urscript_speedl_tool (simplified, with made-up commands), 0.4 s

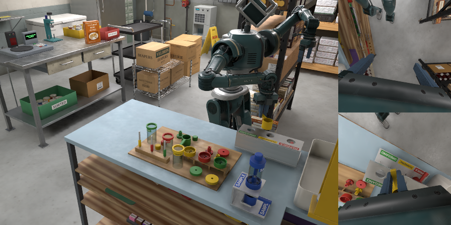R 494 689 1286, 1 100 -1, 99 0 14, 13. L 845 510 1706, 0 100 0, 74 0 67, 110. Base. Camera 861, 1 47 88, 100 -1 0

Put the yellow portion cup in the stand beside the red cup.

right: speedl(in_tool([0.035, 0.171, 0.015, 0.00, -0.01, 1.16]), a=5)
right: rq_move(233)
left: speedl(in_tool([0.000, 0.000, 0.000, 0.00, 0.00, 0.00]), a=5)
left: rq_move(0)
set_base([0.000, 0.000, 0.000])
